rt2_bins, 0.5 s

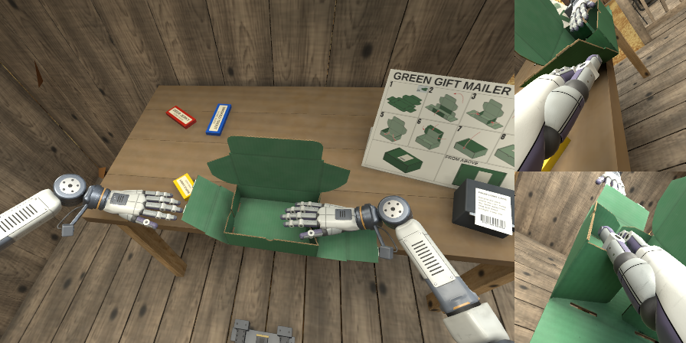R 494 -219 808, -9 46 -88, 16 88 45, 29, tips 56 104 74, 27 143 97, 5 153 102, -18 144 97, -40 124 84. L 506 247 845, 2 -27 -96, -6 96 -27, 28, tips 56 -104 74, 26 -140 101, 4 -154 102, -18 -145 97, -40 -123 85. Base. Camera 182 -159 1533, 59 13 -80, 8 -99 -10

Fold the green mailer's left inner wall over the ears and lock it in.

0 128 128 128 128 128 128 172 129 128 128 128 128 128 128 128 128 128 128 128 129 127 129 130 128 129 128 128 128 181 128 128 128 128 128 128 128 128 128 128 128 128 128 128 128 128 128 128
